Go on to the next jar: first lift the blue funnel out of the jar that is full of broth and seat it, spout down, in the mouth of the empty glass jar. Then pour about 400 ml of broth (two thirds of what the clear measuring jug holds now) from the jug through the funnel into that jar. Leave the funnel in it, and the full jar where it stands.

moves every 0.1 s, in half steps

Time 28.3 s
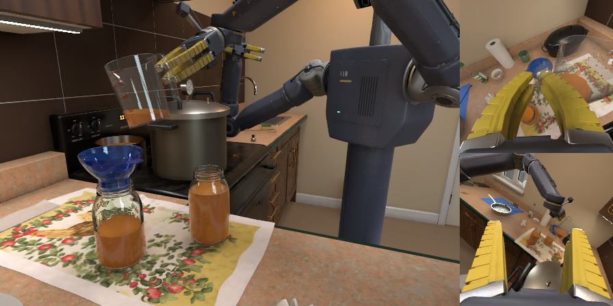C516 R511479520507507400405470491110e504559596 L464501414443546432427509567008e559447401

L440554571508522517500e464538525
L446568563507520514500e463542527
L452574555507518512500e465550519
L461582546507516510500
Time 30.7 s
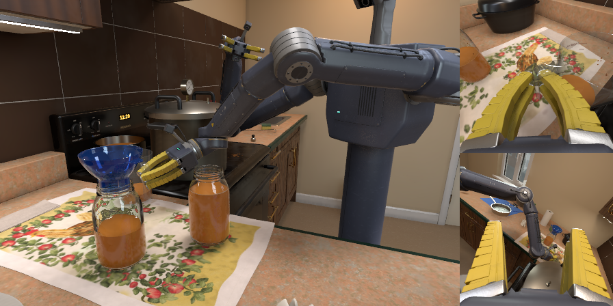C516 R511479520507507400405470491110e504559596 L439572441419541457450493587007e536492422

L503508495494504495500
L503508493494504495500
L503508493494504495500
L504506495495502496500
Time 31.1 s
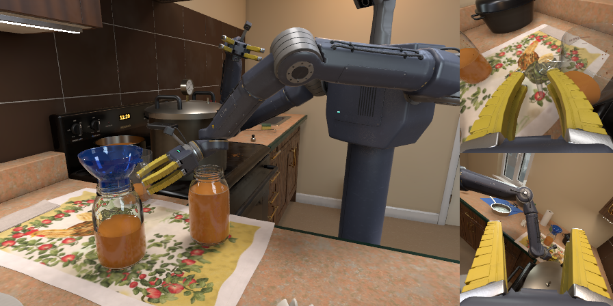C516 R511479520507507400405470491110e504559596 L440573439420542458453498588040e536492422

L513498501497502496500
L524488511
L536480517
L543476522
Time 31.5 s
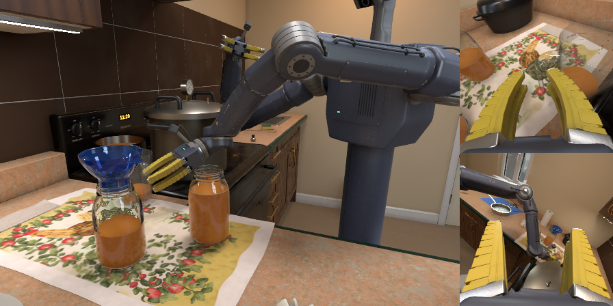C516 R511479520507507400405470491110e504559596 L444571441420543458454500589040e537488422

L543458522e507446512
L540442523e513432515
L538424522
L537414520
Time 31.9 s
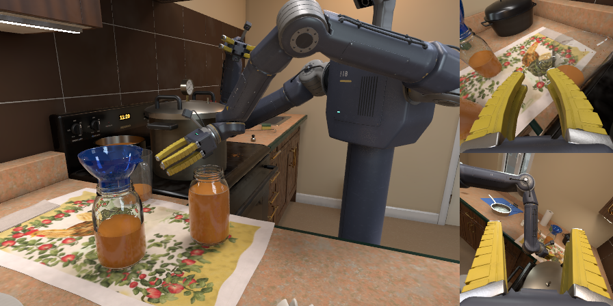C516 R511479520507507400405470491110e504559596 L453560446420542458454500589040e539474424

L531418514
L525432514
L517454510
L513470506
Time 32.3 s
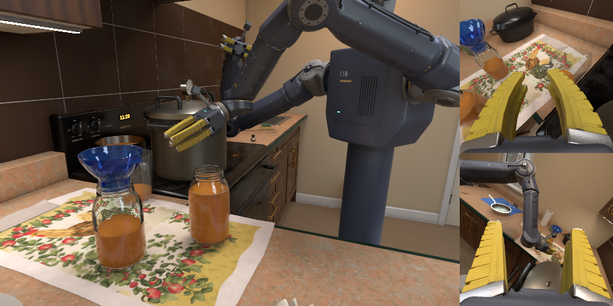C516 R511479520507507400405470491110e504559596 L459545449420543458454500589040e544462423

L505484503
hold
hold
hold
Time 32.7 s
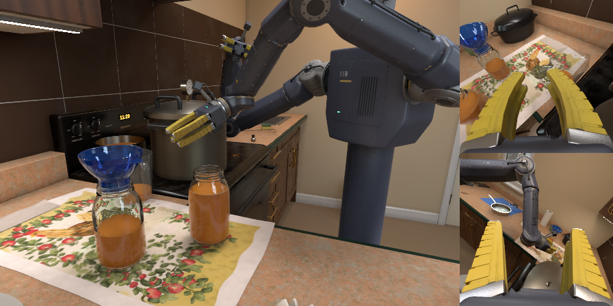C516 R511479520507507400405470491110e504559596 L460543450420543458453500588040e545460423

hold
hold
hold
hold
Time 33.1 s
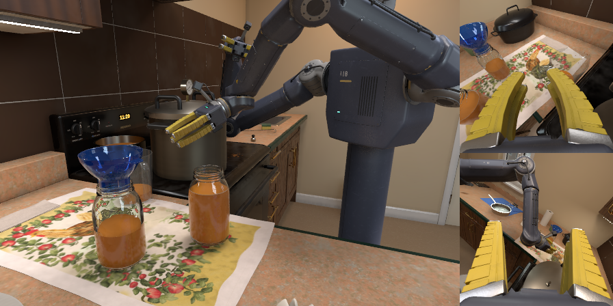C516 R511479520507507400405470491110e504559596 L460543450420543458453500588040e545460423

hold
hold
hold
hold
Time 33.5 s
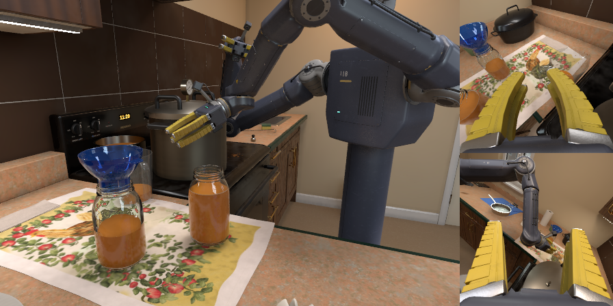C516 R511479520507507400405470491110e504559596 L460543450420543458453500588040e545460423

hold
hold
hold
hold
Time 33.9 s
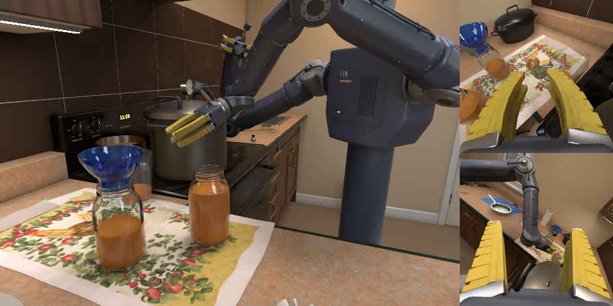C516 R511479520507507400405470491110e504559596 L460543450420543458453500588040e545460423

done
